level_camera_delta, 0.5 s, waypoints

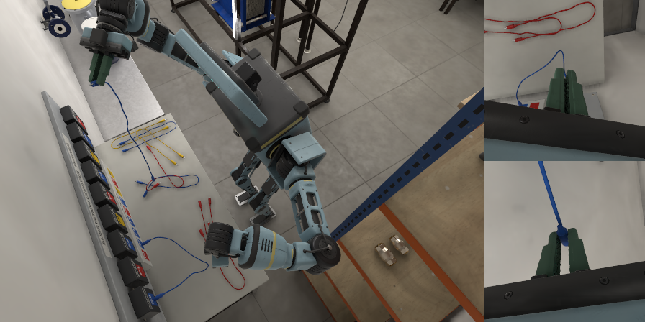R -373 552 533, -23 41 -88, 97 1 -25, 12. L -81 987 182, -8 100 0, 10 1 -100, 3. Base. Camera 2128, -1 88 47, 100 1 0

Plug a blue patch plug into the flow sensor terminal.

R532635435524499494489 L500501500500500500504 B500500500
